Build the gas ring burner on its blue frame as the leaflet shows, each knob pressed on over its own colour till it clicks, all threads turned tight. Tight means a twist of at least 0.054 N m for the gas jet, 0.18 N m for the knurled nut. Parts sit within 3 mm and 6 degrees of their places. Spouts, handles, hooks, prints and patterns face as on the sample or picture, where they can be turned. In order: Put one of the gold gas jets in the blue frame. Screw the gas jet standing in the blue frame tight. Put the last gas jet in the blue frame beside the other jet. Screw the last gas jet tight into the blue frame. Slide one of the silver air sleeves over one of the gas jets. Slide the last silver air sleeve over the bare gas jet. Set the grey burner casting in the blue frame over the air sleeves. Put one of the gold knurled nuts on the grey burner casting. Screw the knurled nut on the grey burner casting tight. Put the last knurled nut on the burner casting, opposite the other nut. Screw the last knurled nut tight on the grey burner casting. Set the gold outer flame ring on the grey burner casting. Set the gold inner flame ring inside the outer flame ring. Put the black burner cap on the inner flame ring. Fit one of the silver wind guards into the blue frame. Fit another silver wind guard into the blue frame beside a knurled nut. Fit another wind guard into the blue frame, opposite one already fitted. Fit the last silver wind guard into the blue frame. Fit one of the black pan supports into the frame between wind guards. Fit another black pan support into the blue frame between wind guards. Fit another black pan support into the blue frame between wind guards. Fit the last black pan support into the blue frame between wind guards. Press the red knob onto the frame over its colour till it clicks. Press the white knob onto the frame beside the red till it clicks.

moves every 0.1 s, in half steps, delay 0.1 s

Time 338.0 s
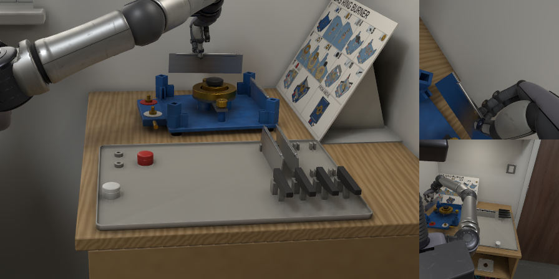C521 R496607674509600503472500596002t513530605i519546605m506544606r492537547e469569585

R497532499
R498520501
hold
hold
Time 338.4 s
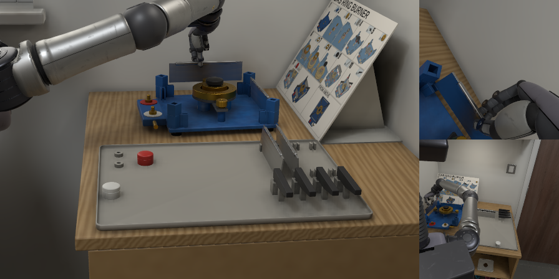C521 R496611674510599503471500596002t513530605i519546605m506544606r492537547e470571584

Rt500513496i500496499
hold
hold
R497498499501500497500
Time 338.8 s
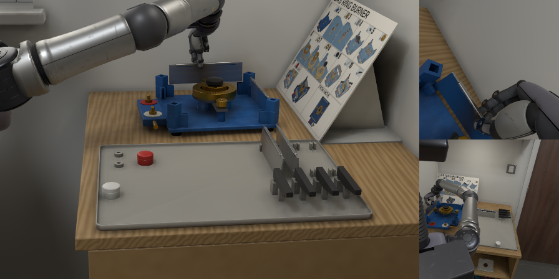C521 R496612674510599503472500596002t513530605i520546606m506545606r492537547e470571584

R497500499
R497502499
R497506499
R497510499
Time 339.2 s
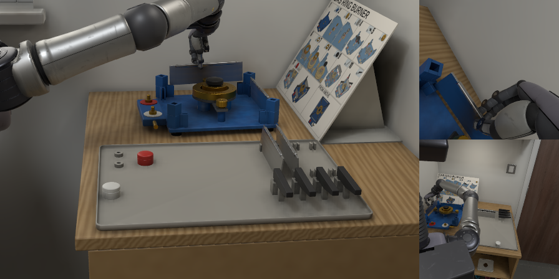C521 R496612674511599504472499596002t513530605i520546606m506545606r492537547e470571583

R497510499
R496508500
R496502502
hold
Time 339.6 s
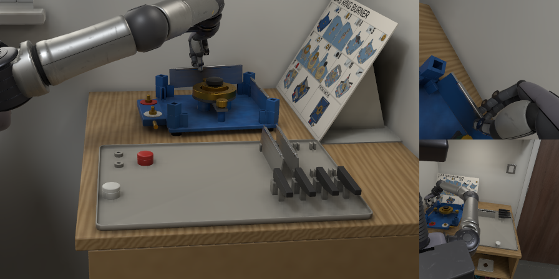C521 R496614674511599504471500596002t513530605i520546606m506545606r492537547e471571583

hold
hold
R497492499
R497488499
R500482500500498504500
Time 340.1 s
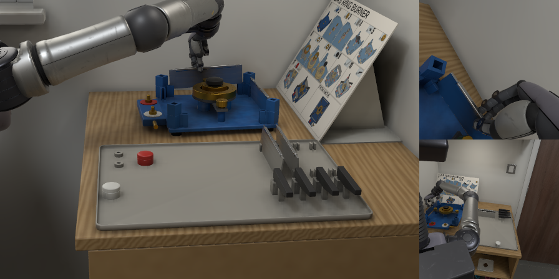C521 R496614674511599504471500596002t513530605i520546606m506545606r492537547e471571583

R500482500499498509500
R498486501
R498492501
hold
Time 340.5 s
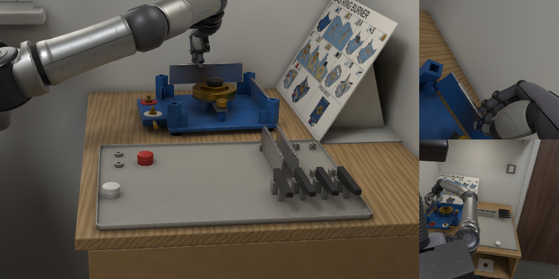C521 R496612674507600504471499596002t513530605i520546606m506545606r492537547e470572585

hold
hold
R496500500
R496504500499500498500
R496506500
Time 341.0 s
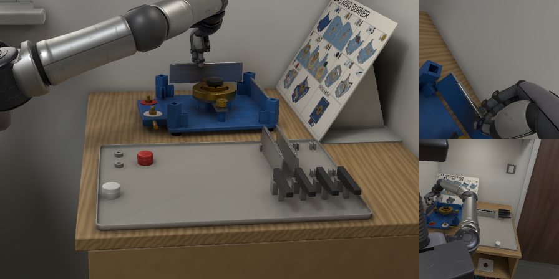C521 R496612674507600503471499596002t513530605i520546606m506545606r492537547e470572585

R498506501
R498508501
R498510501e504512498
R497508499
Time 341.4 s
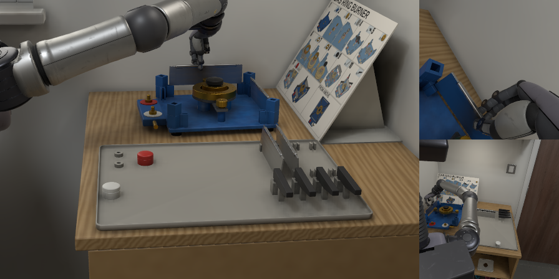C521 R496613674507600503471499596002t513530605i520546606m506545606r492537547e470572585

hold
hold
hold
R494508501499500498500
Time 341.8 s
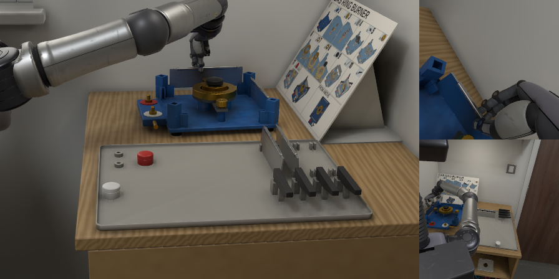C521 R497614674507600503471499596002t513530605i520546606m506545606r492537547e471573584

R494518501
R496528500
R496528502i499495498m498490495
R498522501
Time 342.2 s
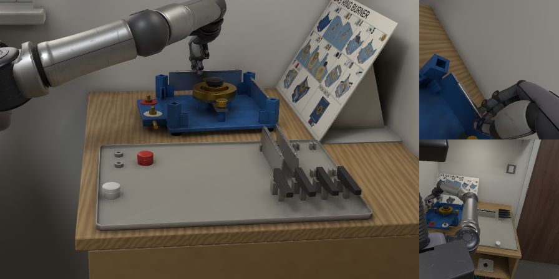C521 R496618674508600503471500596002t513530605i520546606m506545606r492537547e471574584

R496514502
hold
hold
R497500499
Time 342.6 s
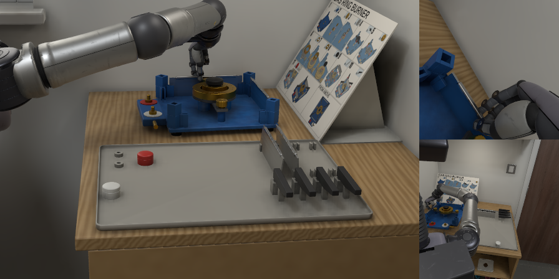C521 R496620674508600503471500596002t513530605i520546605m503544606r492537547e471575584

hold
hold
Rt500507498i499498499m501495497
R498498501t500499500i500499500m500499500
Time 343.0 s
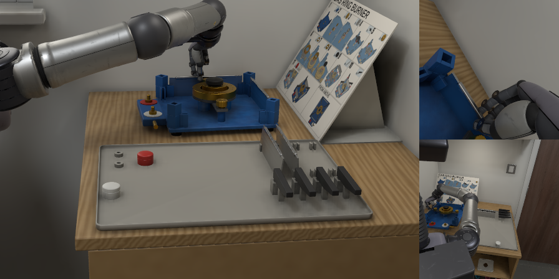C521 R496620674508600503471500596002t513530605i520546605m503544606r492537547e471575584

Rt500499500i500501500m499501500
Rt500498500i500503500m499503500
Rt500497500i500504500m499504500
Rt500495500i500507500m500508500r500499502
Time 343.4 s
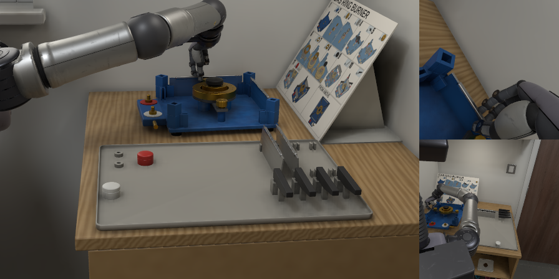C521 R496620674508600503471500596008t513527605i520549605m503547606r492537547e471575584

Rt500497500i500505500m501507500r500499504
Rt500499499m502505499r500499504
Rr500499505
Rr500499504
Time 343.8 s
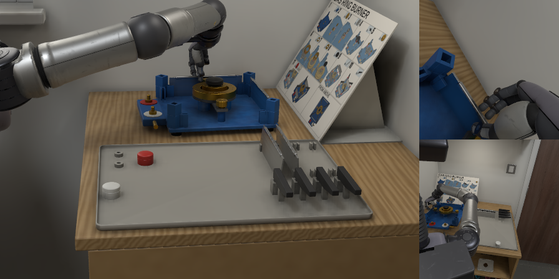C521 R496620674508600503471500596016t513525604i520554605m504554605r492535552e471575584

Rm501500500r500499503
Rr500499502
R497488499t500498500i500502500m501502500
R497472499m500502500
R499452494500504500500
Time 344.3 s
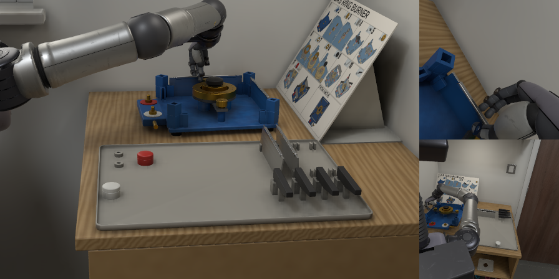C521 R496620674508600503471500596017t513525604i520555605m505555605r492534555e471575584

R505438481500510500500t499498500
R519436457500522500500t499499500
R532446428498536501500
R545462402499548503500e506470402
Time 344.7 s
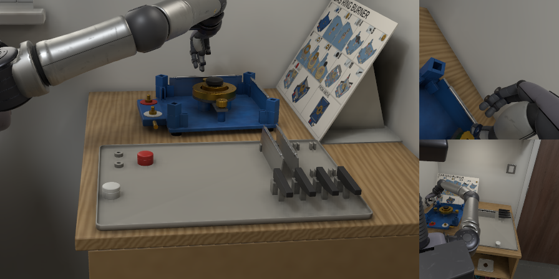C521 R498610670508600502478500598020t513523604i520556605m505556605r492534555e471569578

R552478387499556503500
R557488378500560504500
R558494375499562503500
R558500375502564504500
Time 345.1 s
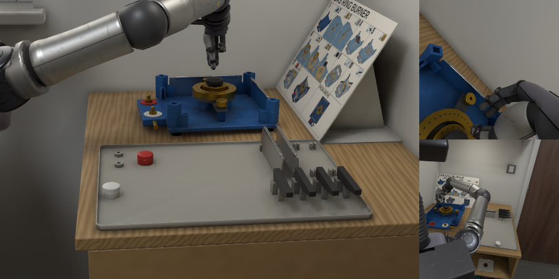C521 R507607651506600500510500599020t512523604i520556605m505556605r492534555e471565559

R556504376501564502500e483496403
R556508376502564504500e481506410
R558510375501562502500e480510417
R558512375501562502500e479512424
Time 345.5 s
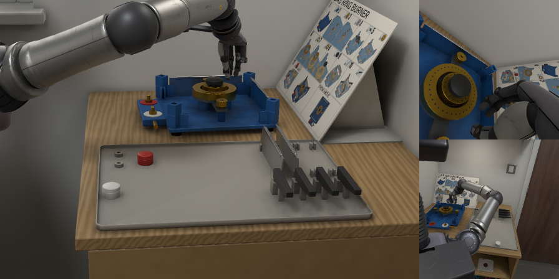C521 R517608630504600499546499589020t512523604i520556605m505556605r492534555e467565543

R558512375501562502500e480516432
R559512377502564504500e480520439
R559514377502564504500e483526444
R558512375501564502500
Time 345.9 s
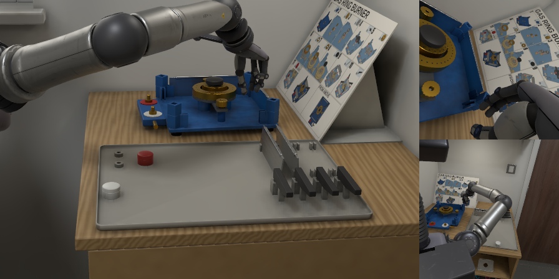C521 R527610608502600499574500567020t512523604i520556605m505556605r492534555e464568532

R558512375501562502500
R556512381501560502500
R553512389501556502500
R544512405500548500500
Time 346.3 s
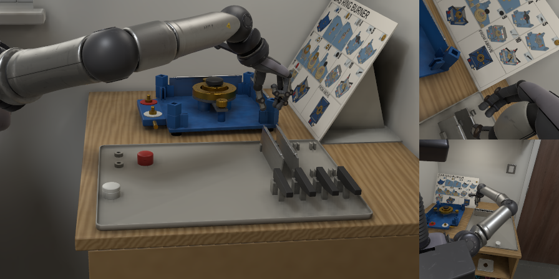C521 R537612588500600500593500536020t512523604i520556605m505556605r492534555e461572526

R534512427500538500500
R521510452500526500500
hold
hold
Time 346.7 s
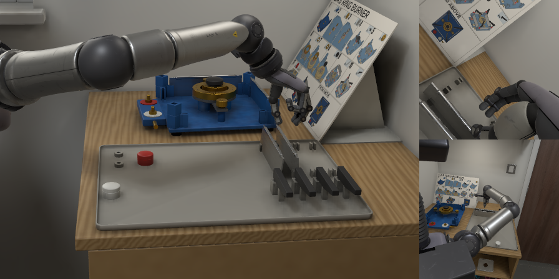C521 R543614575499600500599501515020t512523604i520556605m505556605r492534555e461573524

hold
R498498501
hold
R498500501499500498500
R496510502t501505499i499497499m500498499r500500499
R494522502t500500501i500499500m500501500r500500501
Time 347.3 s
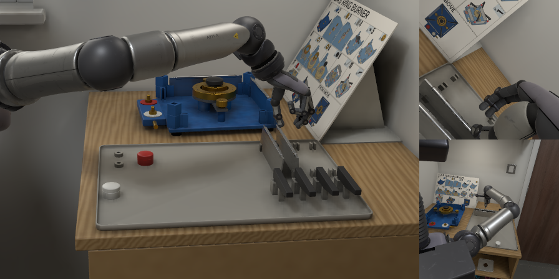C521 R543615575500600500599500514020t512523604i520555605m505556605r492534555e461573524

R494536502499502498500t500503500i500498500m500499500r500501500
R494544502t500499501i500501501m500500501r500500501
R496540502t500499500i500501500
R498530501
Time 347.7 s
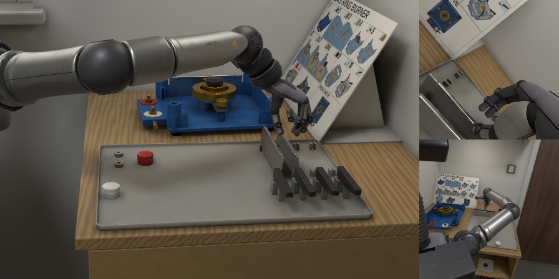C521 R542620575500600500599500514017t513525604i520554605m505555605r492534556e461575523

R498516501
hold
hold
hold
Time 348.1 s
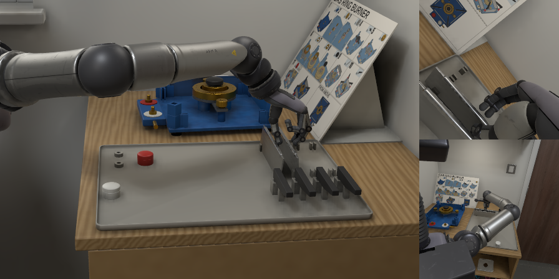C521 R542624575501600500599499513019t513524605i520555605m505555606r492534556e461576523

R498500501t500504500i500496500m500495500
Rt500505500
R498500501t500505500i500495500m500494500
R498500501t500505500i500495500m500494500
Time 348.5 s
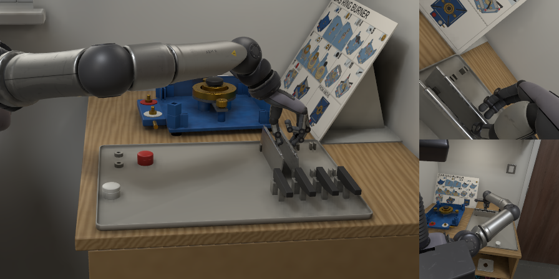C521 R542624575501600500599500513013t513526605i520552605m505552606r492534556e461576523

Rt500505500i500495500m500494500
Rt500505500i500495500m500494500
Rt500500499i500495500m500499499
Rt500505498i500499499m500497498r500500499
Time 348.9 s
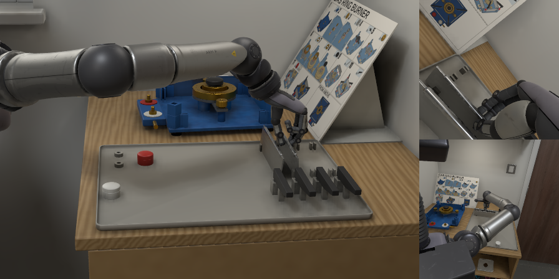C521 R542624575501600500599499513004t513530605i520547606m505546607r492534556e461576523

Rt501510496i499498498m500495497r500500498
Rt501515495i499496498m499494497r500500497
Rm499493497
Ri499495498r500500498
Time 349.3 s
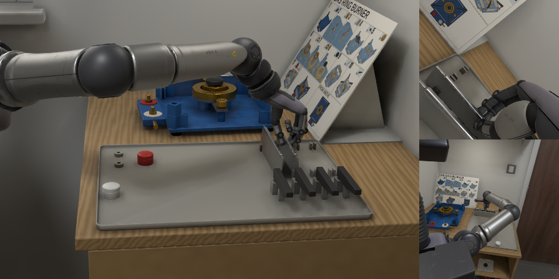C521 R542624575501600500599500513003t513531604i520546605m505546606r492534554e461576523

R498490501i498494498r500500498
R498476501r500500498e499504498
R497454503
R495432504r500500498
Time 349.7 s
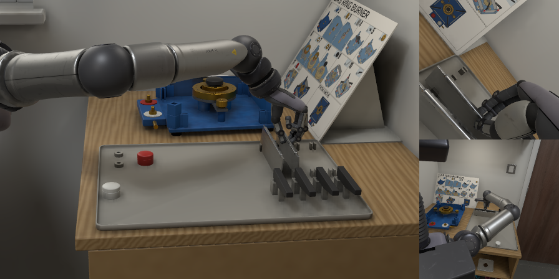C521 R542622575501600500599500514002t512531604i520546605m505546606r492534551e461576523

R486420513
R472422527
R453438548500498500500r500501498
R433454568
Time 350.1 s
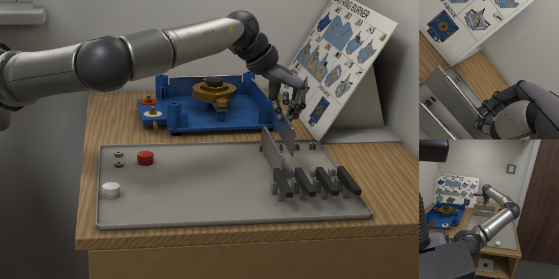C521 R539609579501600500599499514002t512531604i519546605m505546606r492534549e460572524

R420468582
R411474592500498500500
R408476596r500501499e501466523
R406478596500496500500
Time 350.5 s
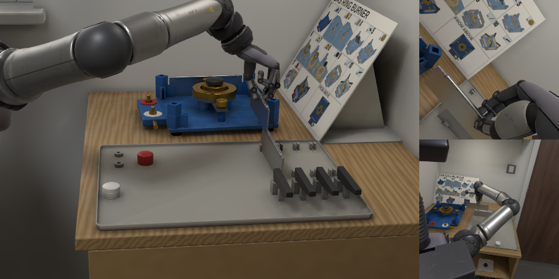C521 R527605591501600500599499515002t512531604i519546605m505546606r492535548e459568526

R405480595
R405480595
R404480597500498500500
R404482597501498502500
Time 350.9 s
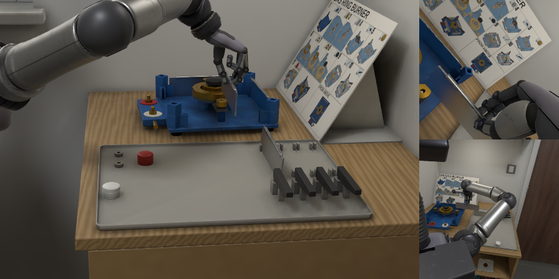C521 R510601609501600499599499516002t512531604i519546605m505546606r492536547e459558534

R404484597501496502500e496450567
R406488596e496454571
R406488596e492456577
R406490596500498500500e488456583
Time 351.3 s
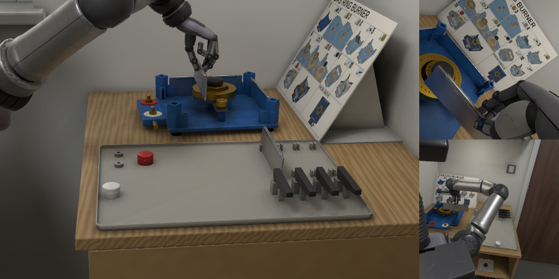C521 R494599626501600500598500518002t512531604i519546605m505546606r492536547e459549546

R412496590500498500500
R424508576
R442522557500498500500
R463534535
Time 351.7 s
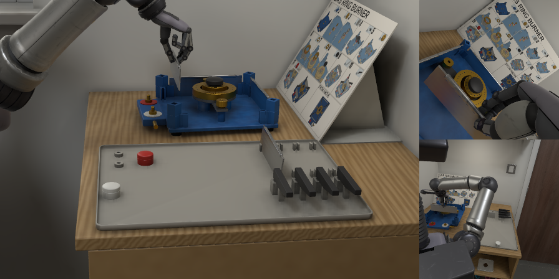C521 R481600639501600499598499518002t512531604i519546605m505546606r492536547e456543560

R480532519
R491520508
hold
hold
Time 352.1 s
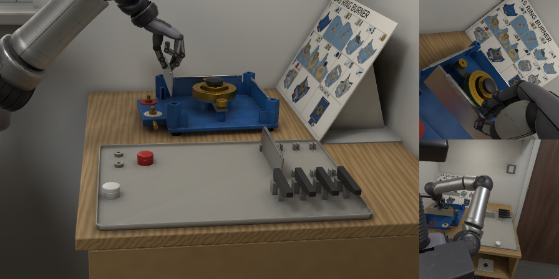C521 R479604642501600499598499519002t512531604i519546605m505546606r492536547e456543563

hold
R497504499504496494500
R496510500508492488500
R495520498508492488500e507506491
R496528500e510510498
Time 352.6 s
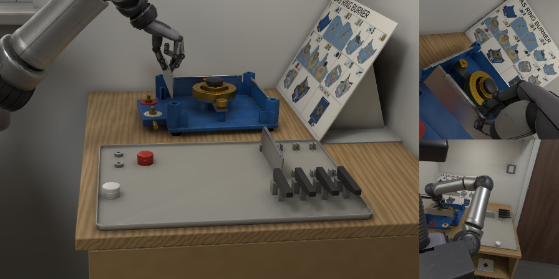C521 R479605641503600501598497521002t512531604i519546605m505546606r492536547e456543562

R496532502501498497500
R498532501
R498520501
hold
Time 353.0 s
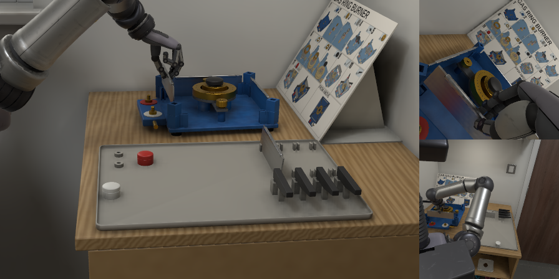C521 R479611641506600503597493523002t512531604i519546605m505546606r492536547e458545562

Rt501512496r500501500
hold
hold
R496500502
R497502503
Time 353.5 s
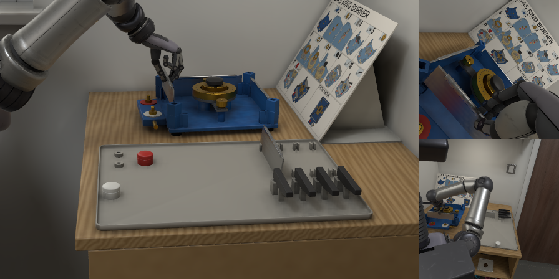C521 R479612641506600503597493523002t512531604i519546605m505546606r492537547e458545563

R497504503
R496506502
R498508501
R498512501
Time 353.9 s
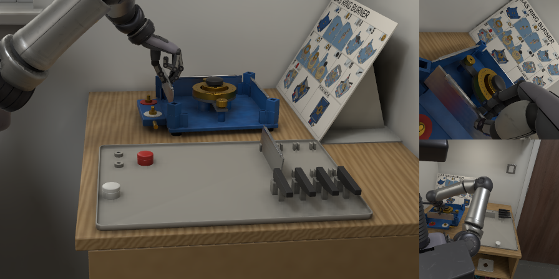C521 R478613642506600503597493523002t512531604i519546605m505546606r492537547e458545563

hold
hold
hold
hold
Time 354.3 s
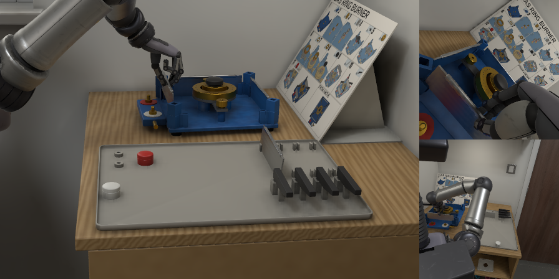C521 R478614642506600503597493523002t512531604i519546605m505546606r492537547e458545564

hold
R497508499
R497518499
R497528499
R498530501
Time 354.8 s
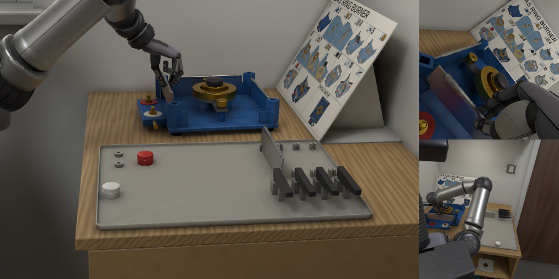C521 R478616641506600503597493523002t512531604i519546605m505546606r492537547e459546564

R498524501
R498516501
hold
hold
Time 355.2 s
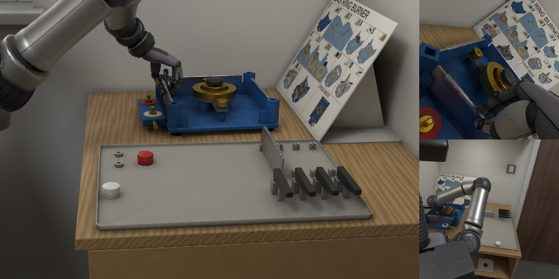C521 R478620641506600503597493523002t512531604i519546605m505546606r492537547e459547566

hold
R498500501t500506498i500496498m500496498
R498498501t500499500i500499500m500499500
Rt500498500i500502500m500502500
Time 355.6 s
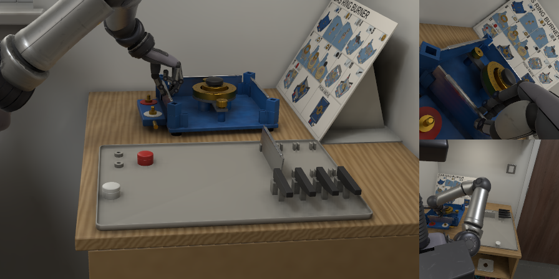C521 R478620641506600503597493523002t512531604i520547605m505546606r492537547e459547566

Rt500498500i500503500m500503500
Rt500497500i500504500m500504500
Rt500495500i500506500m500507500r500499502
Rt500497500i500504500m500505499r500498505
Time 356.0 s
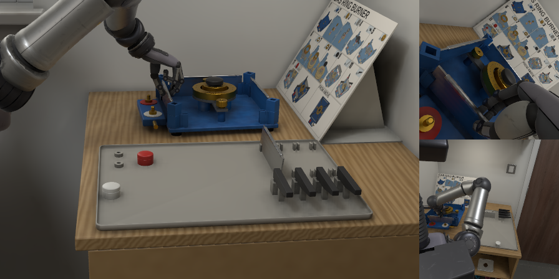C521 R478620641506600503597493523010t512527604i520550605m505550606r492536547e459547566

Rr500498506
R498490501t500498500i500503500m500503500r500499505
R498474501m500502500r500499503
R503454497r500500502e493494479
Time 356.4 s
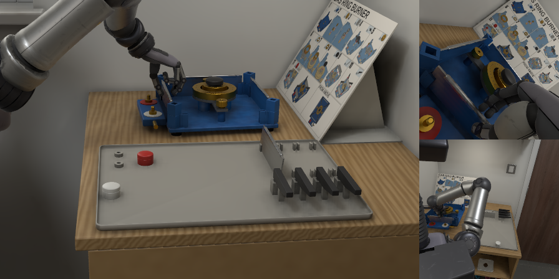C521 R478620641506600503597493523018t512524604i520555605m505555605r492534554e459546565

R510438487e493492464
R527440467498502501500r500500501e497500447
R546458446e503510429
R566480424498504501500e508526416
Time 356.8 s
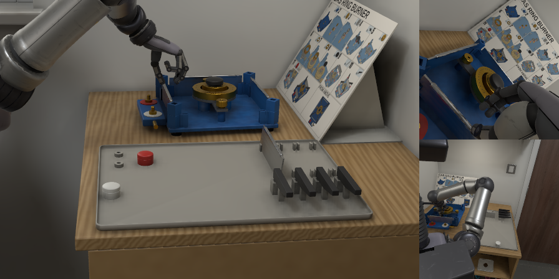C521 R481611638506600503597493522020t512523604i520556605m505556605r492534555e458546557

R577496411499504503500e510538407
R585504403499504503500e508548405
R586508400497504503500e505554404
R588508400497504503500e503558414
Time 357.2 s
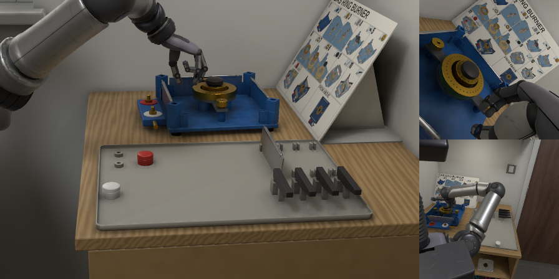C521 R492609625505600502598495521020t512523604i520556605m505556605r492534555e460551545

R586508400497506503500e499560420
R586508400
R586508400498506501500e498572434
R589506402498504501500e499576442
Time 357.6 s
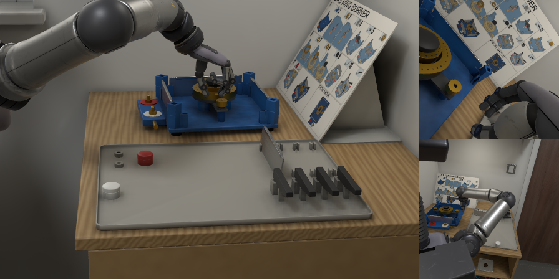C521 R507611608503600501598497518020t512523604i520556605m505556605r492534555e459561531

R589508402497506503500e501578452
R587508402e499570461
R581508405499506503500
R571508416498504501500
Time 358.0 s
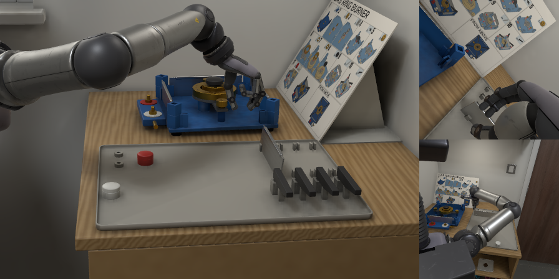C521 R524613589501600500599499515020t512523604i520556605m505556605r492534555e459576521

R555510435498504501500
R537510458
hold
R506502493
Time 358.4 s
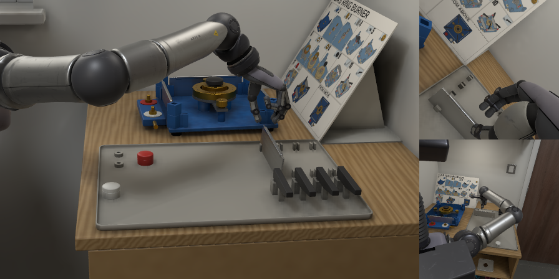C521 R533614579500600500599500513020t512523604i520556605m505556605r492534555e459578520

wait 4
R499498503
hold
hold
R502510504i500499500
